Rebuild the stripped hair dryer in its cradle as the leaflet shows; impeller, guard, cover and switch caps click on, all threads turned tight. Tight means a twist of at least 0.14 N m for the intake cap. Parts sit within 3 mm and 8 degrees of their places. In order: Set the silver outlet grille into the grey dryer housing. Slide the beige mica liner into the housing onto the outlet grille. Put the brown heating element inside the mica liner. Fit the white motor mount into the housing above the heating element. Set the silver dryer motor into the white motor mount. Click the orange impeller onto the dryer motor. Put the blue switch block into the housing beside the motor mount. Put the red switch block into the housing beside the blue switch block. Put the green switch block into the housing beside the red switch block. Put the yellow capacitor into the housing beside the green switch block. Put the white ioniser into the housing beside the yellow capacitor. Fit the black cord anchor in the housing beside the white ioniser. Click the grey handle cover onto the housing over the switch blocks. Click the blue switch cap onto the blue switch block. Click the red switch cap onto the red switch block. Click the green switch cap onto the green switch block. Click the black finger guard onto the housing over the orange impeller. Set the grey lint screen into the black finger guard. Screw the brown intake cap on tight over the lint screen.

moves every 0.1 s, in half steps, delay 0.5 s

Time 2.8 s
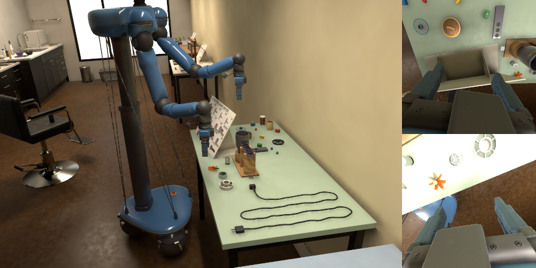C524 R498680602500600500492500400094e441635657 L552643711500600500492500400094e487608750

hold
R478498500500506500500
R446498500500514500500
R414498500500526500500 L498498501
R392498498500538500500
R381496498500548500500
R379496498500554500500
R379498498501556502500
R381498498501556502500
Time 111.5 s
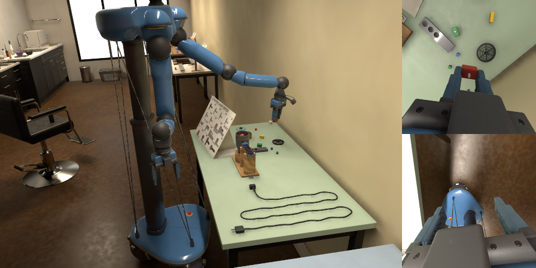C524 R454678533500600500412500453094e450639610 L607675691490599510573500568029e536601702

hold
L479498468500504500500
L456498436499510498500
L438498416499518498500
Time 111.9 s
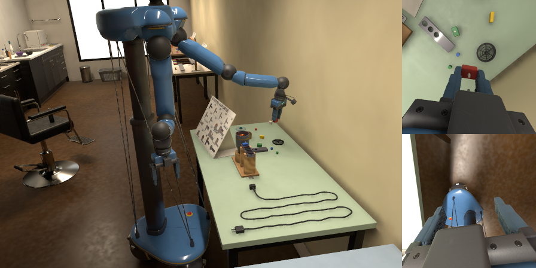C524 R454678533500600500412500453094e450639610 L607675691490599510573500568029e536601702

L432496403499522498500
L431496400499524498500
L433496399499528498500
L435496400499530498500
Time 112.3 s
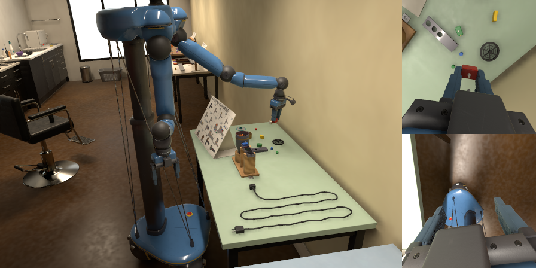C524 R454678533500600500412500453094e450640610 L602675684492599510576500565029e531607699

L435494400499530498500
L432494401497530499500
L427496401497528499500
L421502408500526500500
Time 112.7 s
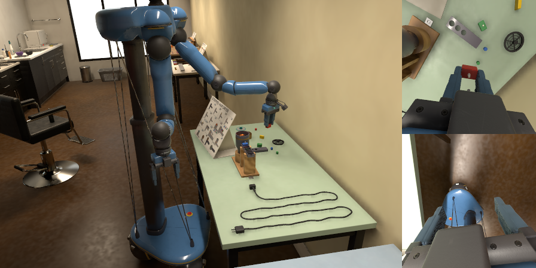C524 R454678533500600500412500453094e450639610 L587674662496599511587498550029e518616691

L417506417501524502500
L419514438502518505500
L429520459503512507500
L459514481502506505500
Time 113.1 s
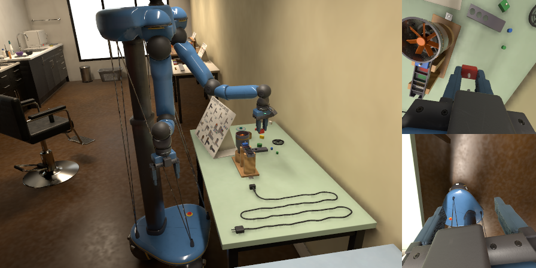C524 R454678533500600500412500453094e450639610 L572673640500599511596497529029e509619682

hold
hold
hold
L501516502
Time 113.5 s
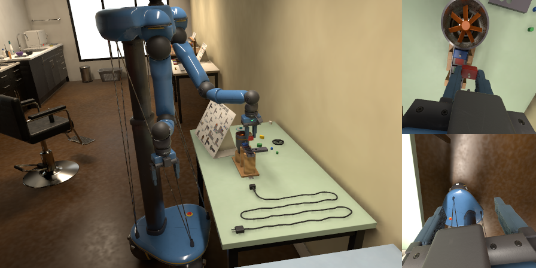C524 R454678533500600500412500453094e450639610 L555676625499599513599499514029e501620676

L500530504
L498528505
L499520503
L500516500
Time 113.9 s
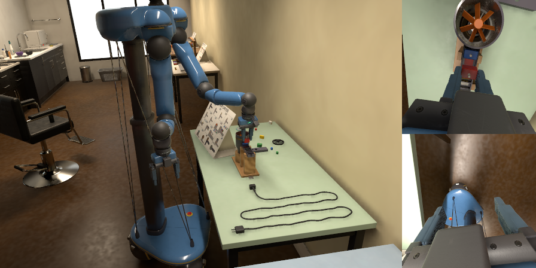C524 R454678533500600500412500453094e450639610 L553676625498599514599500514029e501620676

L502516499
L500518500
L500518500
L500512500
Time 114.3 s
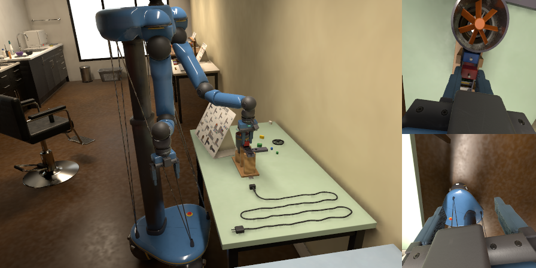C524 R454678533500600500412500453094e450639610 L553682626498599514599500514029e501621677

hold
hold
hold
hold
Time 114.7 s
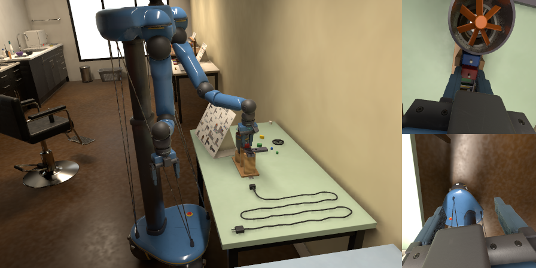C524 R454678533500600500412500453094e450639610 L553686626498599514599500514029e501620676

L499500498
hold
hold
L499500498500498500510
L499500498500498500509
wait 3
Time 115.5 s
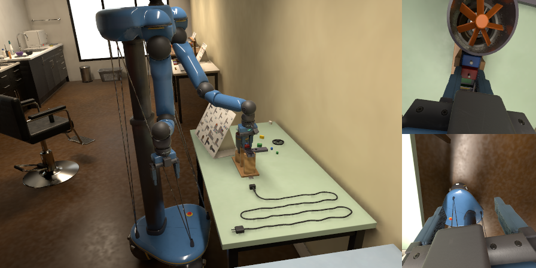C524 R454678533500600500412500453094e450639610 L553687626498599514599500514029e501620676

hold
L501500502
hold
hold
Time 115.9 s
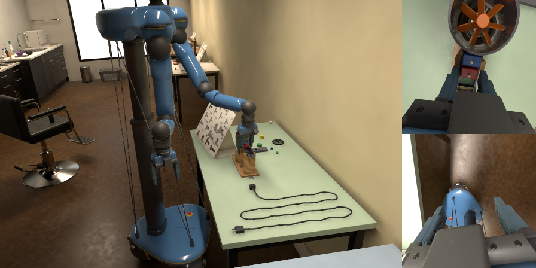C524 R454678533500600500412500453094e450639610 L553687625498599514599500515038e501620676

hold
L500470500500504500500
L503440503500512500510
L516432521500532500500
L530438543500554500500
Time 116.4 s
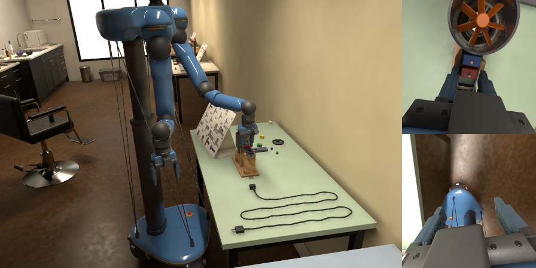C524 R454678533500600500412500453094e450639610 L553687625498599514599500515038e501620676

L539456557500568500500
L542478564501572502500
L539492568501574502500
L535500563500574500500
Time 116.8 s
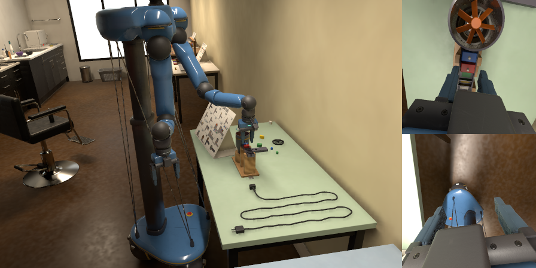C524 R454678533500600500412500453094e450639610 L555677627500599514600500502038e500621678

L531506559502574499500
L529508555502574499500
L526510554502574499500
L524512553500574500500
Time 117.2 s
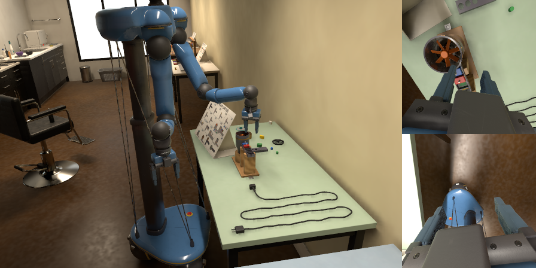C524 R454678533500600500412500453094e450639610 L564670641506599511587500451048e500625685

L523514551500574500500
L521518552500574500500
L520520550500574500500
L519520548502574499500
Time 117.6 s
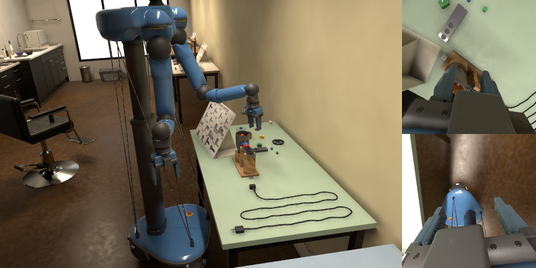C524 R454678533500600500412500453094e450639610 L570672653512599507546500411048e498629694

L517522547502574499500
L515526548500572500500
L515528548500574500500
L515530548500574500500
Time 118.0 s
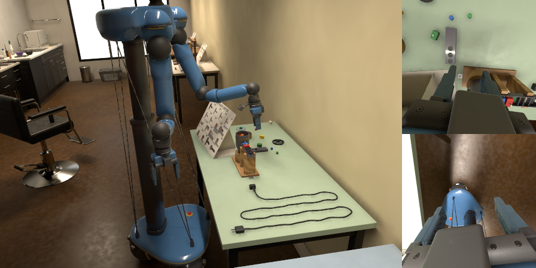C524 R454678533500600500412500453094e450639610 L575676665513599498491500400048e497631701

L514534546499574498500
L514540546499574498500
L512546545502574499500
L511552543502574499500
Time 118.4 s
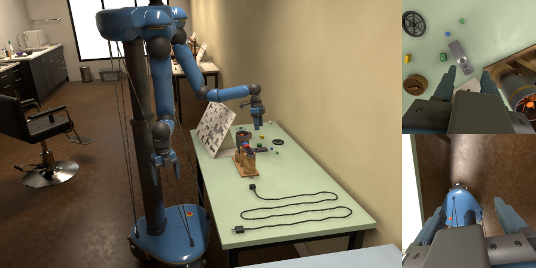C524 R454678533500600500412500453094e450639610 L579682675510599492439500421048e497632706

L509564540500574500500
L507572536500572500500
L505572526499560498500
L502566514501546497500
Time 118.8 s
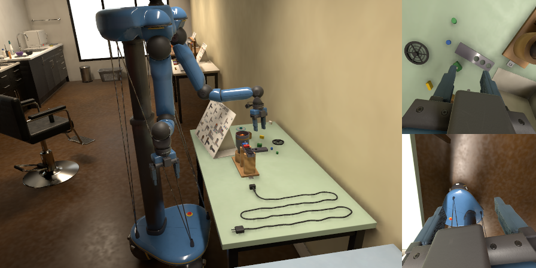C524 R454678533500600500412500453094e450639610 L581689684505599487409500460048e500631709

L501540506502526499500
hold
L500498500499502498500
hold
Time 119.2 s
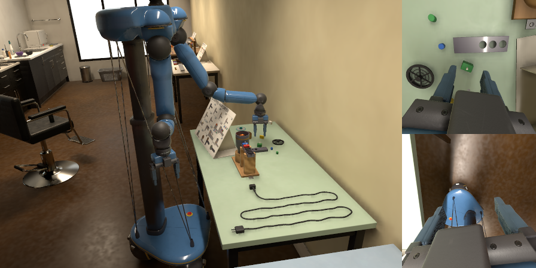C524 R454678533500600500412500453094e450639610 L583706693497599486402499518048e509627712

hold
L500514500500498500500
L500530500
L500532500
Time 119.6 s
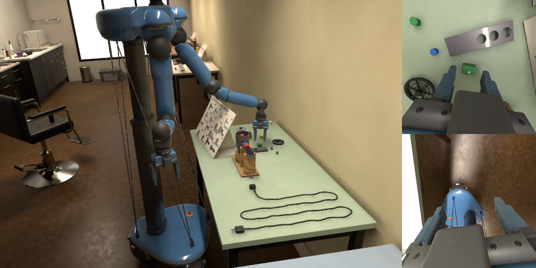C524 R454678533500600500412500453094e450639610 L584712694496599487405500530048e512625711

L500524500
L498514501502498499500
hold
L500498500500500500500
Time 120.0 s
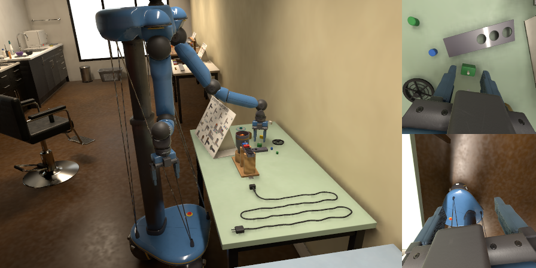C524 R454678533500600500412500453094e450639610 L583715694496599486404500529048e513624711

L500498500500500500460
L500500500500500500460
L500500500500500500460
L502498499500500500460
